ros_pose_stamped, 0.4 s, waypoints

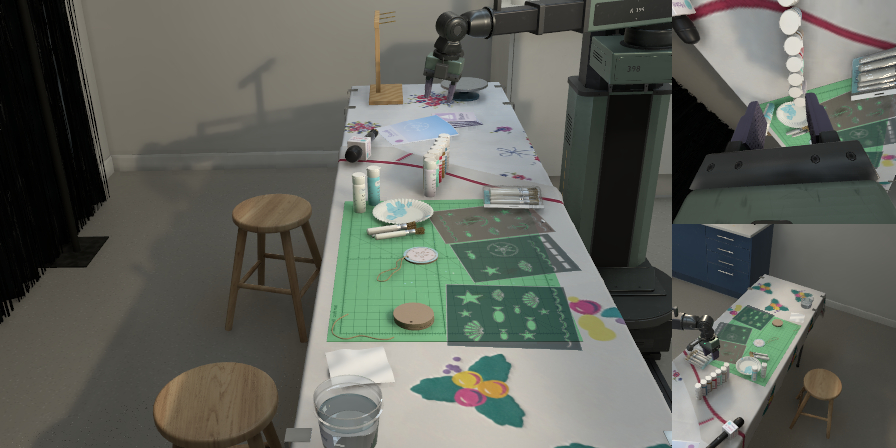R 267 -611 994, -4 -16 -99, 25 95 -16, 50. Base. Camera 2231 -740 1551, -90 -8 -43, -6 100 -5
pose: {position: {x: 0.2670, y: -0.6112, z: 0.9938}, orientation: {x: -0.128, y: -0.988, z: 0.081, w: 0.011}}
gripper: {position: 0.0498}
base: {forward: 0.0000, left: 0.0000, turn_left: 0.000}

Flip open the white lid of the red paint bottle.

pose: {position: {x: 0.2669, y: -0.6111, z: 0.8997}, orientation: {x: -0.128, y: -0.988, z: 0.085, w: 0.011}}
